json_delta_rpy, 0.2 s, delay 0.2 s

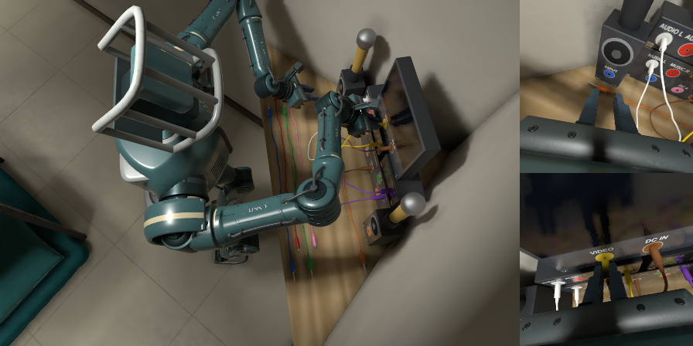R 590 65 1026, 74 1 -67, 2 -100 1, 11. L 439 251 932, 75 18 -63, 24 -97 1, 24. Base. Camera 247 -410 1981, -1 35 -94, 99 -10 -5

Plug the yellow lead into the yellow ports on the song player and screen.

{"right": {"position": {"x": 4.5, "y": 0.0, "z": -0.1}, "grip": 0.00}}
